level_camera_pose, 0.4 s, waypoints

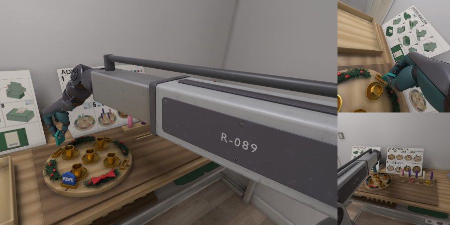R -336 374 549, 0 100 1, -99 0 14, 4, tips 15 39 122, 24 57 122, 7 57 123, -8 28 65, -17 31 56. Base. Camera 493, 4 43 90, 100 -10 0
R416594387500600501401500514004t500500500i500500500m500500500r500500500l500500500 B500500500

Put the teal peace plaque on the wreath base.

R414599386499600501401499511000t501512496i499495499m499493497r500500498l500500501
